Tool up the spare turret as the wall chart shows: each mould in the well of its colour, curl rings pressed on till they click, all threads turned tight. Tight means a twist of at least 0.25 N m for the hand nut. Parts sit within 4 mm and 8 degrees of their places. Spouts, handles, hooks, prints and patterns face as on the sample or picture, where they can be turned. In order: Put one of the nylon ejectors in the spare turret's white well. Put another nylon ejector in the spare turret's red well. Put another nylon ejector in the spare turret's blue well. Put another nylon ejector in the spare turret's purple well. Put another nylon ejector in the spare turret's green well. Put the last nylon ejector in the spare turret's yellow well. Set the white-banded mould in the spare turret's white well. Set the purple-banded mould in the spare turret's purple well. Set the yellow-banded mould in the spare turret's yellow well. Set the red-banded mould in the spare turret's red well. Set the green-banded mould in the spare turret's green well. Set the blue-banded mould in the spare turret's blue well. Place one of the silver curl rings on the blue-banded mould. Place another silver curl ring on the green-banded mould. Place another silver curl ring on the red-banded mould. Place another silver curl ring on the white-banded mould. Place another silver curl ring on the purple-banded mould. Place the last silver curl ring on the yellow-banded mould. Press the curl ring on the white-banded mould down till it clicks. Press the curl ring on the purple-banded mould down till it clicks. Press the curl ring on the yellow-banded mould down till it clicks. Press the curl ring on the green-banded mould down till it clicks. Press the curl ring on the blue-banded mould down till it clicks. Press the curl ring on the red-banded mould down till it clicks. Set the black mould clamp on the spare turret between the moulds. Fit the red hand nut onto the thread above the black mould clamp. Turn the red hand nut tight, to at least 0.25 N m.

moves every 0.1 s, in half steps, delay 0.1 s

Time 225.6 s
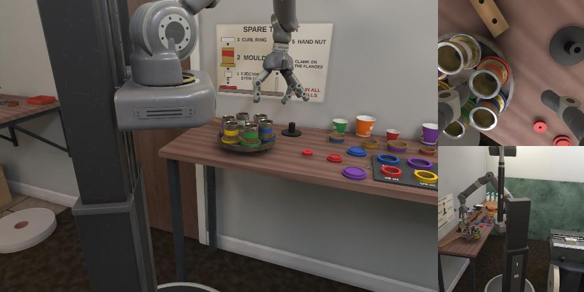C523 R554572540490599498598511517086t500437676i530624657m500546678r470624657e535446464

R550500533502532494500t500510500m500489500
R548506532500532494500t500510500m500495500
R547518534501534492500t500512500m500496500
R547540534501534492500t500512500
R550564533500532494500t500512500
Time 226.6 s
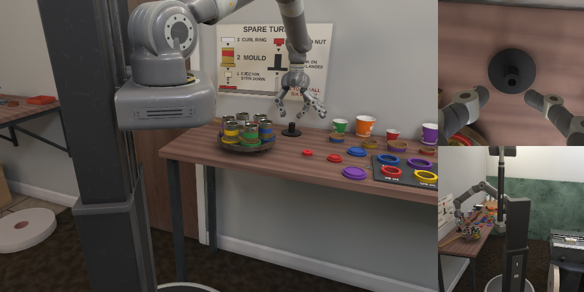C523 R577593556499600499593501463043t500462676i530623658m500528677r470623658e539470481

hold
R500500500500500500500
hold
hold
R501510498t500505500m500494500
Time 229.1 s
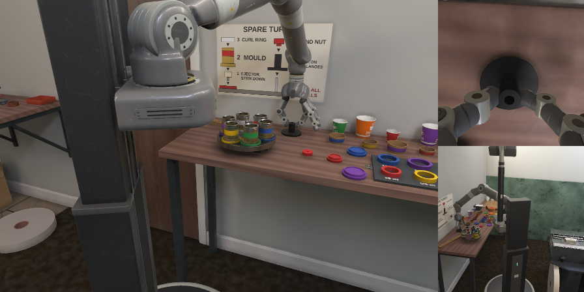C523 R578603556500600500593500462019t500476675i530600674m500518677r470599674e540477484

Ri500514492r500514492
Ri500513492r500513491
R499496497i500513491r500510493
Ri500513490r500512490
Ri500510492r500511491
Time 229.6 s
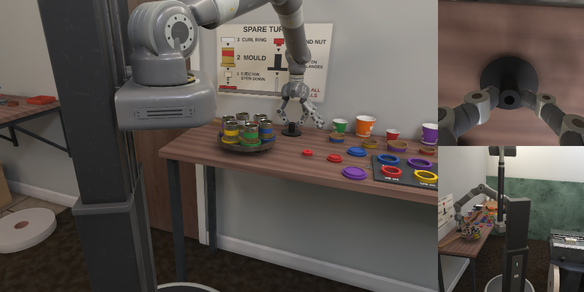C523 R578603555500600500593500462019t500476675i530619662m500518677r470617663e540477484

R500498500
hold
hold
hold
R500488500
R500474500
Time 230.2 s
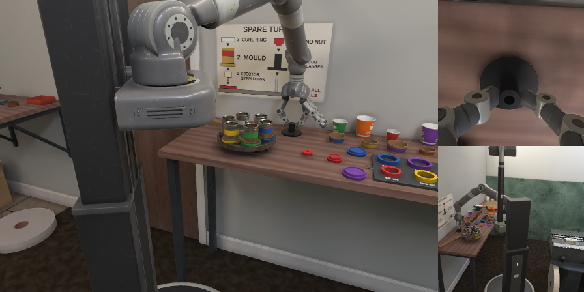C523 R578603555500600500593500462019t500476675i530624658m500518677r470626656e540477484

R499448497
R492422493500502500500e493446478
R473404482500508500500
R451402464500516500500
R425406448500522500500
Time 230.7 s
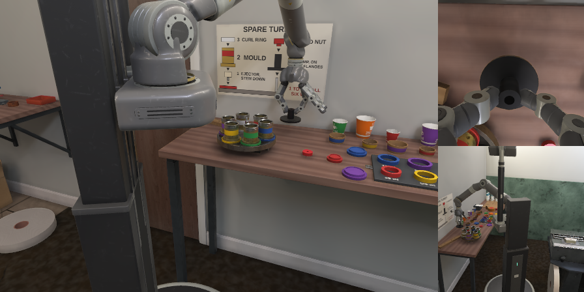C523 R574585553500600501591500458019t500476675i530624658m500518677r470626656e537464479

R408416437499526502500
R398438430499528502500
R395462426497528501500
R393484426497530501500
R394496428499530502500e447448464
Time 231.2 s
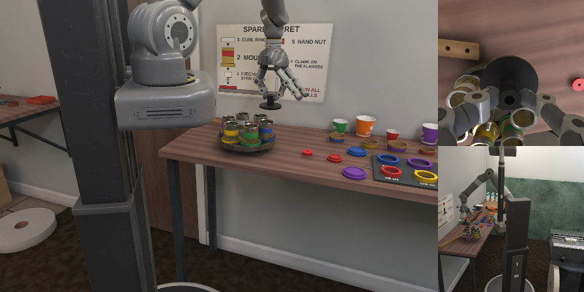C523 R548568535501600501577500437019t500476675i530624658m500518677r470626656e521436466

R405502434499526504500
R422502445499522504500
R449508465497514501500
R473514482497508501500
R490512492
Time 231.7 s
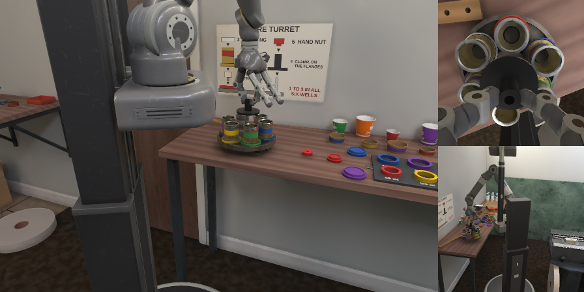C523 R527569521501600500563500422019t500476675i530624658m500518677r470626656e508425459

hold
hold
hold
hold
hold
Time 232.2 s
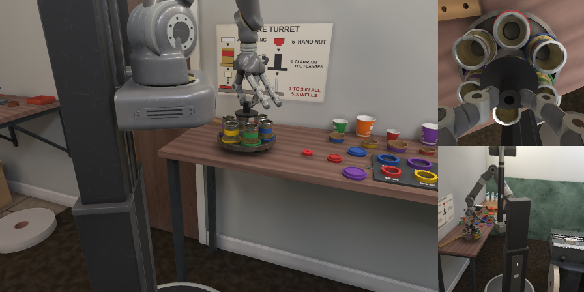C523 R527570520500600500562500422019t500476675i530624658m500518677r470626656e508425459

R500498500
R500500500
hold
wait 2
R500502500
R499510502501500498500
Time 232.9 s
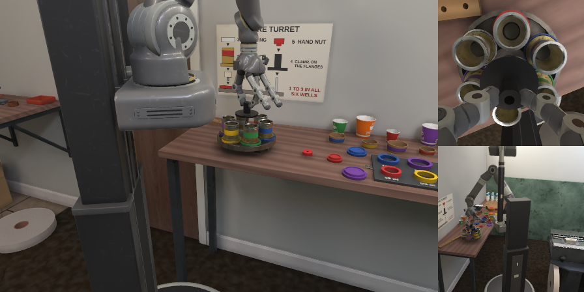C523 R527571520500600500562500422019t500476675i530624658m500518677r470626656e508425460

R499514502
R498514499
R498514499
R500516500
R500516500
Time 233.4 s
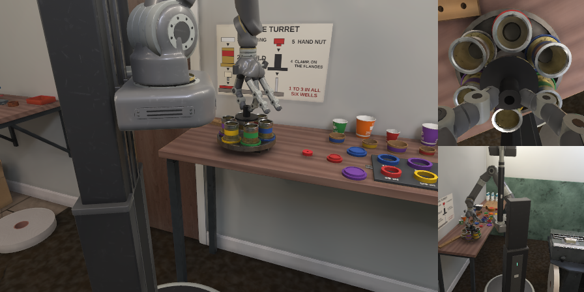C523 R526575521501600500562500422019t500476675i530624658m500518677r470626656e509427462

R500516500
R501520498
R500524500
R500528500
R500528500
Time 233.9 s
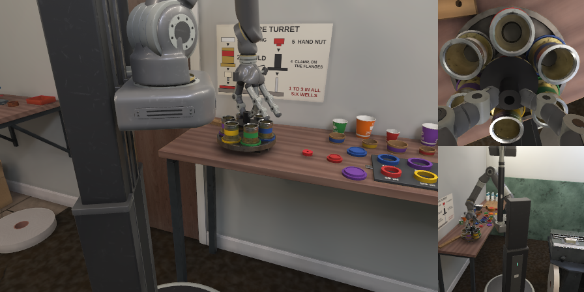C523 R527581521501600500562500422019t500476675i530624658m500518677r470626656e511430466

R500526500
R500522500
R500516500
R500510500
R500504500
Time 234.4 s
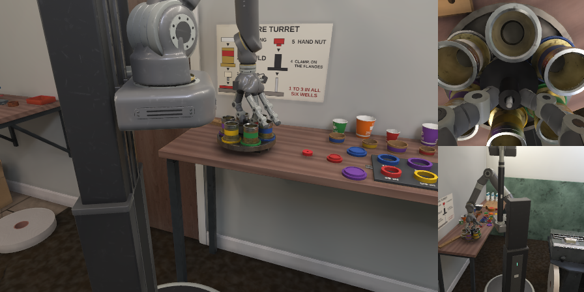C523 R527588521501600500562499422019t500476675i530624658m500518677r470626656e513434471

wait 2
Rt500512496i500502498m500482493
Rt500501500i500501500m500499500
R501494498t500498500m500501500
R501494498t500497500m500502500
Rt500497499m500503499
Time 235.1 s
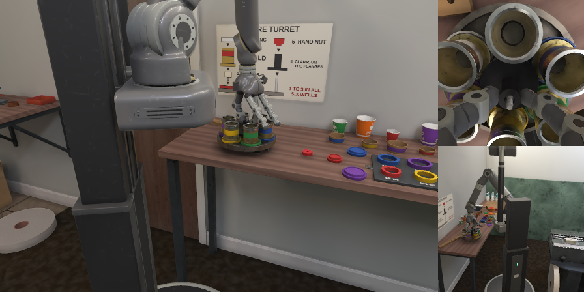C523 R527588521501600500562499422023t500474676i530623658m500520678r470626656e513434471

R500498500t500495500m500508500
Rt500495500m500507500r500499501
Rt500498500
R500498500t500497501m500505500
R500488500t500491500m500510500
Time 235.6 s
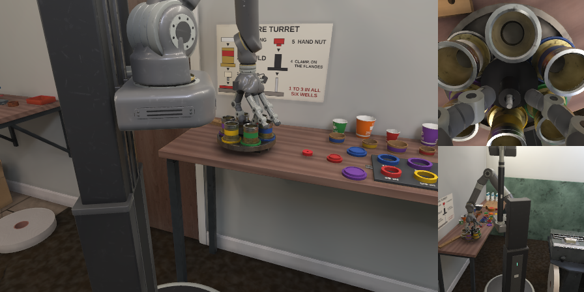C523 R527588521501600500562500422036t500469675i530623658m500528678r470626656e513434471

R503474499500498500500i500502498
R508450494500486500500t500494500
R518432492500472500500
R530442487498454499500
R540464484497438501500
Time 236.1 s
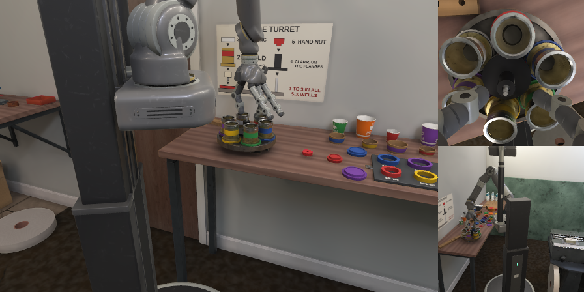C523 R529578520501600500570500429053t500461676i530623659m500537678r470625656e511428463

R546484484499432502500e541502462
R549496481499430502500e544508467
R546500478500430500500e540510472
R545500482500430500500e538510471
R545500480498428499500e538512471
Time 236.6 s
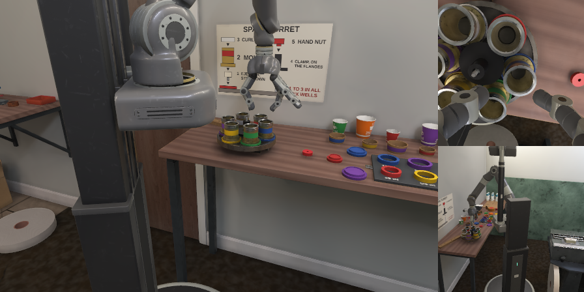C523 R541573515500600500599500485054t500461676i530623659m500538678r470625656e520428453

R547500481498428499500
R547500481500430500500
R545502480500430500500
R547500481500430500500
R545500480498430499500
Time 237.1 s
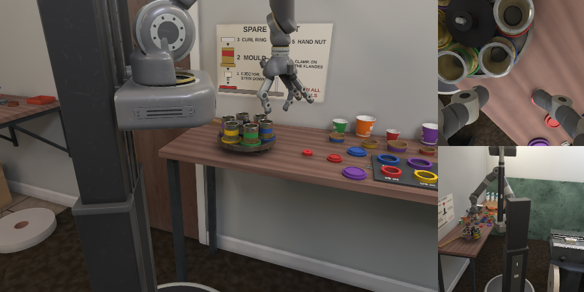C523 R554573510500600501586499551054t500461676i530623659m500538678r470625656e530432445

R545506480498430499500
R545516482500430500500
R547540483500430500500
R547564481500430500500
R545582480500430500500e561566490
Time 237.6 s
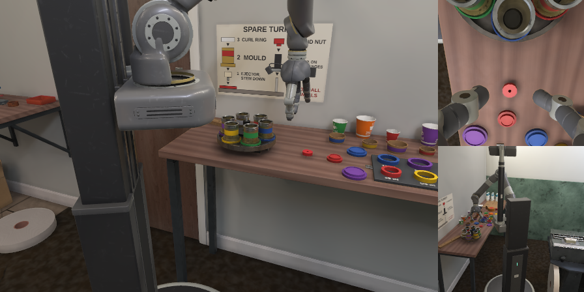C523 R567577505500600500534500594054t500461676i530623659m500538678r470625656e541439438

R547586483501430498500e558572491
R543582481501434498500
R536572483501444498500
R525550490501462498500
R514526496501480498500
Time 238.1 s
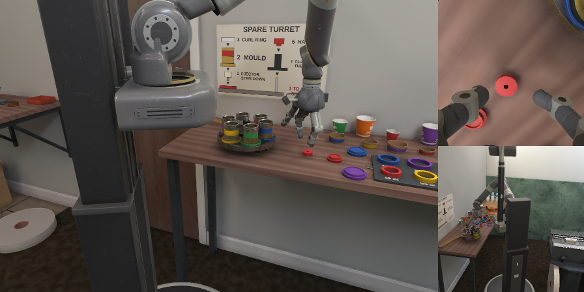C523 R578599500499600500472500596054t500461676i530623659m500538678r470625656e556458436

R505508498499492497500
hold
hold
hold
R500508500t500504500i500502498m500496500
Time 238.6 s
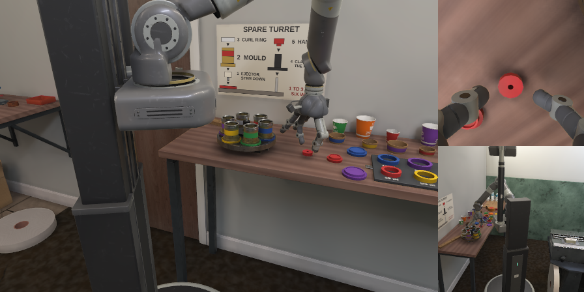C523 R580603499500600500463500593054t500461676i530623659m500538678r470625656e557461436

R500518500m500495500
R500524500t500504500m500495500
R500526500t500504500m500495500
R498524499t500504500m500495500
R500516500t500504500m500495500
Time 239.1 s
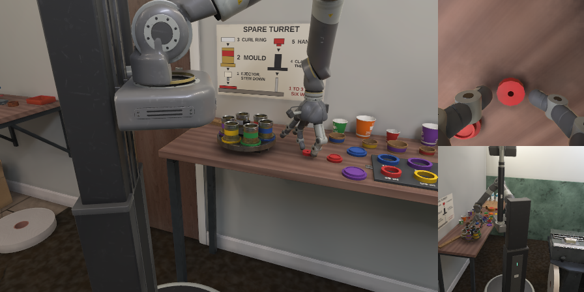C523 R580608499500600500463500593043t500465676i530622660m500531678r470625656e559464438

R500506500t500504500m500495500
Rt500504500m500495500
Rt500504500m500495500
Rt500505499i500502498m500491498r500499501
Rt500517494i500499501m500473489r500496504
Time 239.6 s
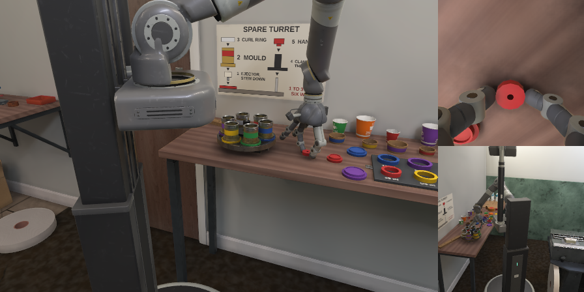C523 R580610499500600500463500593034t500470676i530622660m500527678r470625656e559465439

Rt500528488i500496504m500458478r500492507
Rt500531487i500506494m500456476r500502498
R500500500i500507494
Rm500456476
Rt500529488
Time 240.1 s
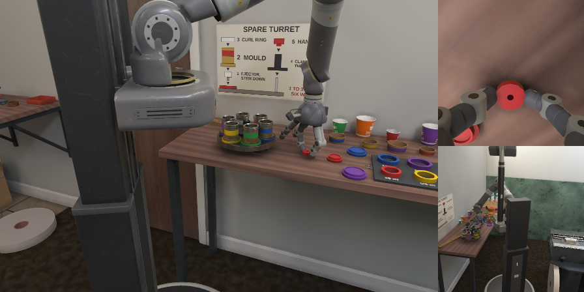C523 R580610499500600500463500593029t500472675i530625657m500524677r470625657e559465439

hold
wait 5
R500490500
R500476500
R500448500
R500422500
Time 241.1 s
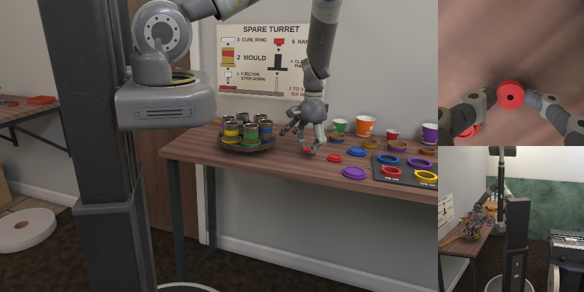C523 R580606499500600500463500593029t500472675i530626655m500524677r470626656e558463438

R495406502500494500500e473446467
R487402506500486500500
R473406511499470502500
R455416518499450502500
R445442523499438502500
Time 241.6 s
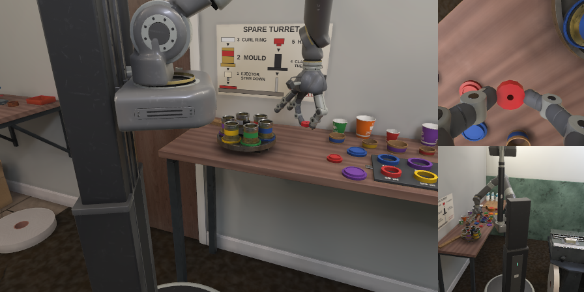C523 R576581501501600500448500585029t500472675i530626655m500524677r470626656e550448431

R441470523497432501500
R438490525498430499500
R438498525500430500500
R438500525499432502500
R439502523499432502500e507508511
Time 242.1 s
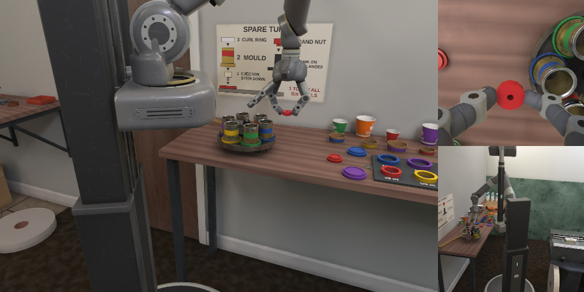C523 R559574507501600500406501535029t500472675i530626655m500524677r470626656e546443431

R438502525500432500500e507508511
R439500523500432500500
R439498523500430500500
R438500525499430502500
R438500525499432502500
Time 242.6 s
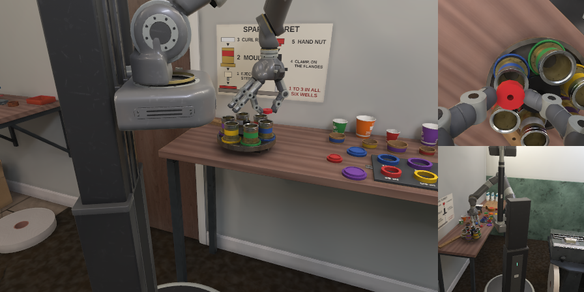C523 R542575514501600500405501469029t500472675i530626655m500524677r470626656e546444435

R439500523500432500500
R444502520500436500500
R451504519500446500500
R467510514502464501500
R483514507502480501500
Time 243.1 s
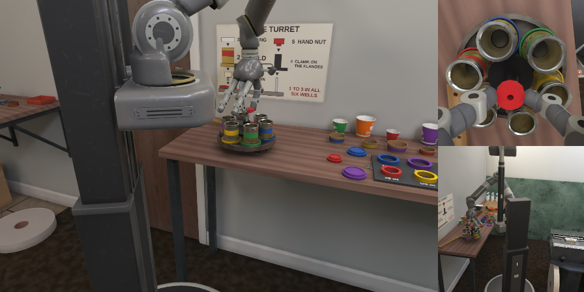C523 R527575520500600500438500422029t500472675i530626655m500524677r470626656e546446443

R494510500
hold
R500500500
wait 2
R501506503497500501500
R501512503497498503500
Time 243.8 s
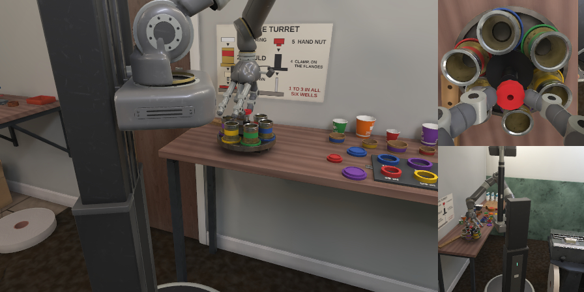C523 R526577520500600501442501418029t500472675i530626655m500524677r470626656e546447445

R501514503e512518502
R501512503
R500512500
R498514499
R500512500
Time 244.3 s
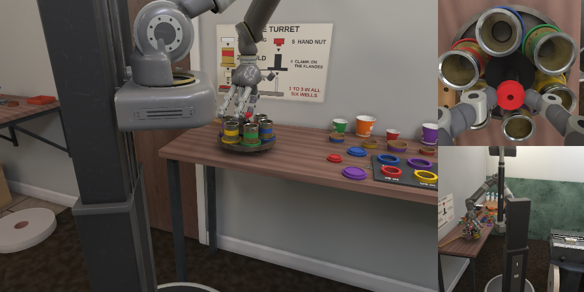C523 R526581521499600499443499418029t500472675i530626655m500524677r470626656e548451446

R500510500
hold
hold
R500504500500538500500
R500504500502578501500
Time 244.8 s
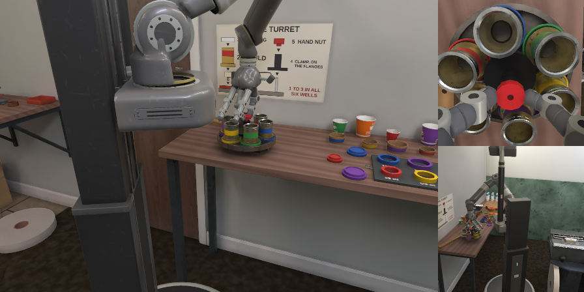C523 R526583521499600499443499418029t500472675i530626655m500524677r470626656e549452447

R500504500502596501500e457460525
R502504501499604502500e419432550
R502504501500610500500e405432558
R504502501500610500500e426454542
R504502501502608501500
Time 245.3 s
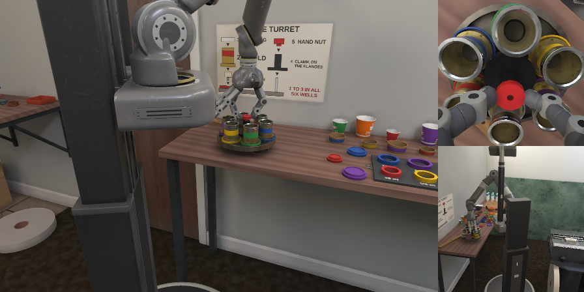C523 R526583521499600501400499492029t500472675i530626655m500524677r470626656e534439455

R504502501502608501500
R504502499500610500500
R504502499500610500500
R504502499500610500500
R505502498500612500500
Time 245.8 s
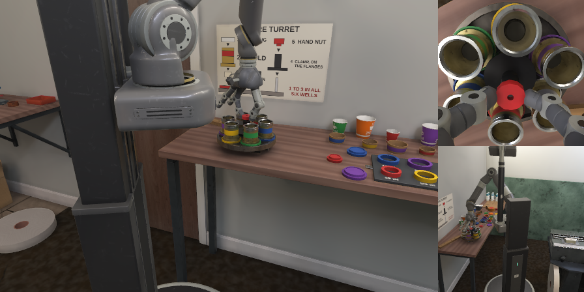C523 R526583521500600502443499582029t500472675i530626655m500524677r470626656e522434461

R505502498502614501500
R503502497502614501500
R503502497500614500500
R503502497500614500500
R503502497500614500500
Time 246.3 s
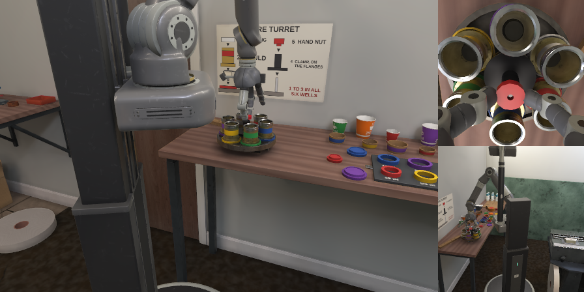C523 R527583521501600501545499589029t500472675i530626655m500524677r470626656e512431467

R501502496500614500500
R501502496500614500500
R501502496500616500500
R501502496501614498500
R501502496501614498500
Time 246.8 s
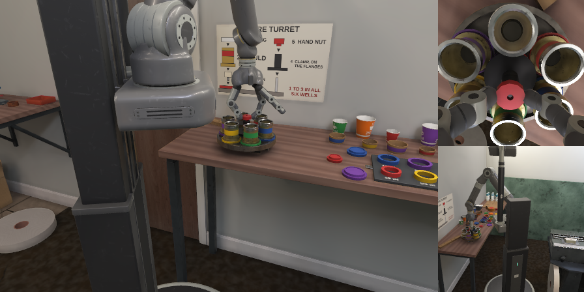C523 R526583521501600499600499502029t500472675i530626655m500524677r470626656e502431473

R501502498500614500500
R501502498500616500500
R501502498500614500500
R501502498500614500500
R500502500500614500500
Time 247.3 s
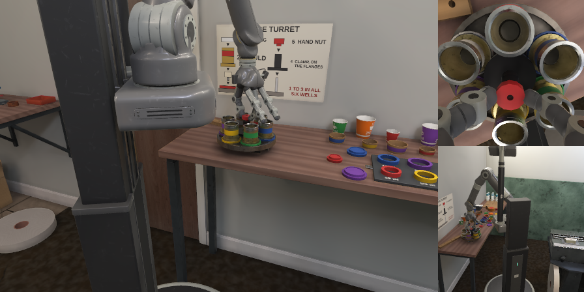C523 R526583521500600498549499413029t500472675i530626655m500524677r470626656e492432478

R500502500500614500500
R502502501500614500500
R502504501500614500500
R502504501500608500500
R503504499500598500500e440526532
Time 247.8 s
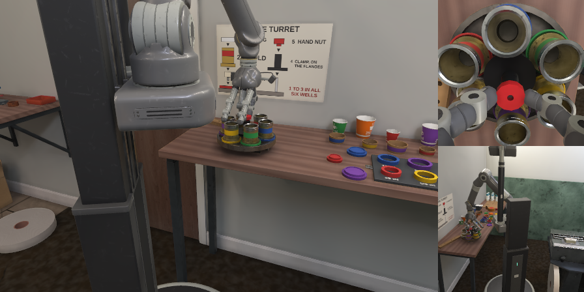C523 R526583521498600499445498416029t500472675i530626655m500524677r470626656e481434484

R504502501500568500500e440528532
R502502501501528498500
hold
R504502499500500500500
hold
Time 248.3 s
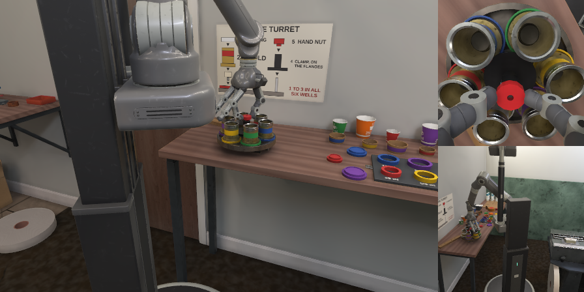C523 R526583521498600501412499453029t500472675i530626655m500524677r470626656e471439489

Rt500527489m500458478
Rt500514496m500478492
R502498501t500499500m500499500
R502496501500494500500t500498500m500501500
R502498501500482500500t500497500m500502500
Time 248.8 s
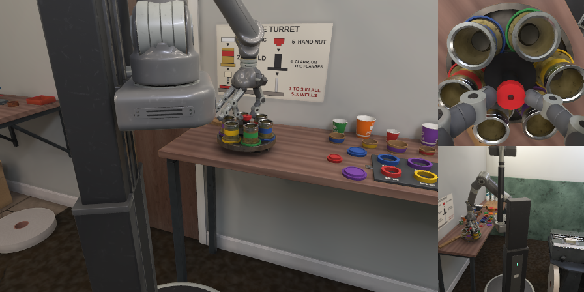C523 R526583521498600500412499452033t500470675i530626655m500526678r470626656e471439489

R503498499500460500500t500497500m500502500
R501498498500432500500t500497500
R499500497500410500500t500499500m500501499
R499500497500398500500t500499500m500503500
R499500497500392500500t500499500i500499501r500499501
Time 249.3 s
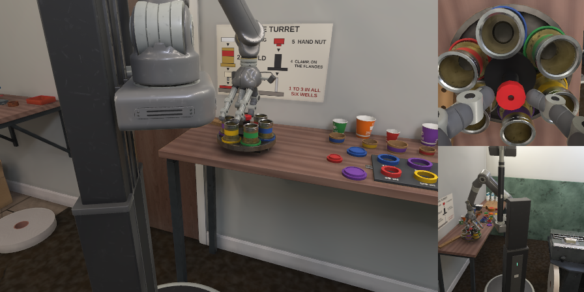C523 R526583521498600499454498411039t500467675i530626655m500529677r470626656e477436486

R500498500500388500500t500498501m500503501
R501498498500388500500
R501500498500390500500i500499501
R501500498500390500500
R501500498500390500500
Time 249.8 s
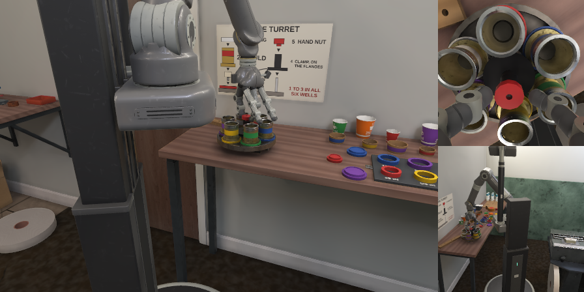C523 R526583520500600498556499417044t500465676i530625656m500532678r470625657e487432480

R501500498500390500500
R503500499500390500500
R503500499500390500500
R502500501500388500500
R502498501500388500500
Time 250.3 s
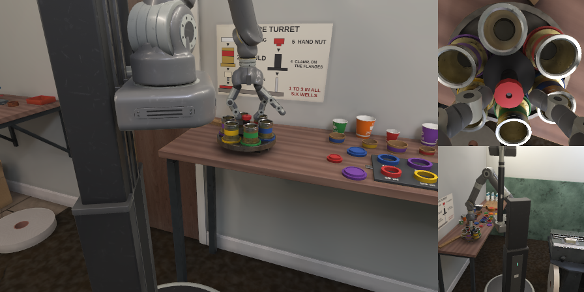C523 R527583520502600499599498511044t500465676i530625657m500532678r470625657e497430475

R502498501500390500500
R500500500500390500500
R500500500498390499500
R502500501498390499500
R501500503500390500500
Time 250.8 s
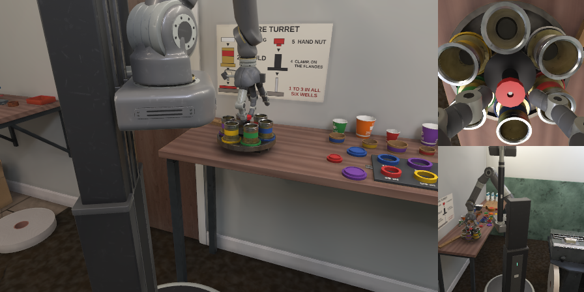C523 R527582521502600501538499592044t500465676i530625657m500532678r470625657e507430469

R499500502500388500500
R498502499500388500500
R498502499500390500500
R499500502500390500500
R499500502498392499500
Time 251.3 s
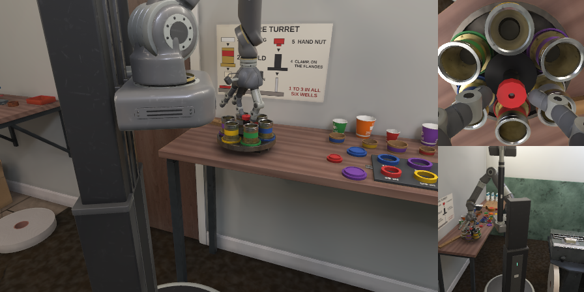C523 R527583521500600502436498577044t500465676i530625657m500532678r470625657e518432463

R498500499498394499500
R497500501500394500500
R498500499500394500500
R498500499500394500500
R498500499500394500500
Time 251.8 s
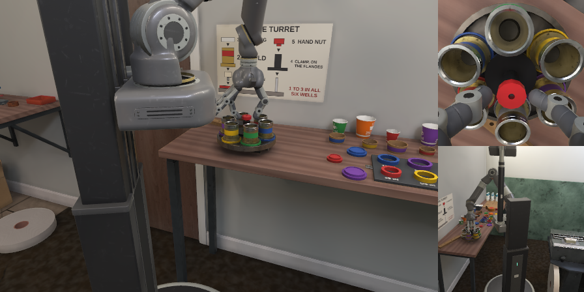C523 R526582521499600501401499485044t500465676i530625657m500532678r470625657e529436458

R500500500500398500500
R499500497500406500500
R498500499500424500500
R498500499500462500500
R500500500500490500500
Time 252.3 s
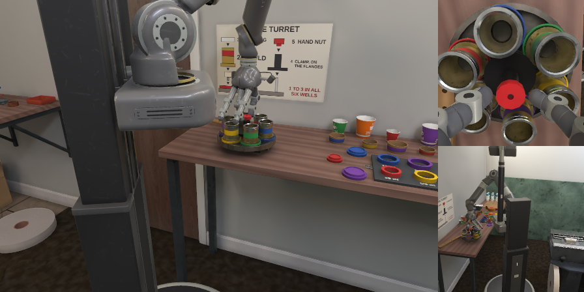C523 R526582521498600500446499416044t500465676i530625657m500532678r470625657e536441454

hold
hold
R501502498t500507500m500493500
R501504496t500502500m500498500
R501504496t500509498i500498502m500487496r500497502
Rt500520494i500495504m500471489r500494505
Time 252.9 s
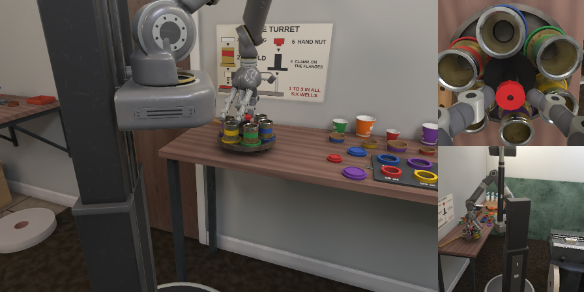C523 R526583521498600499447499415037t500468676i530625657m500529678r470625657e536441454

Rt500530488i500492507m500458480r500493506
Rt500531487i500492506m500457478r500492506
Rt500531487i500492506m500457478r500492506
Ri500492506r500492506
Rt500531487i500492505r500492505
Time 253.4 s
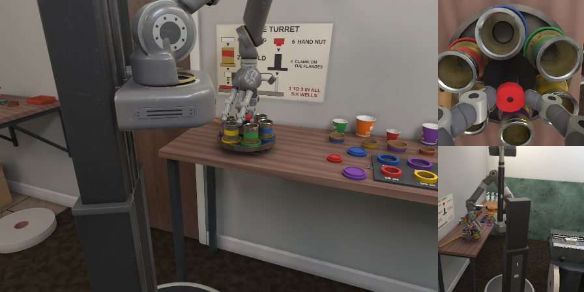C523 R526583521498600500447499415029t500472675i530615665m500524676r470615665e537441454

Ri500492505r500492505
Ri500493504r500492505
Ri500493504r500492505
Ri500493504r500492504
hold
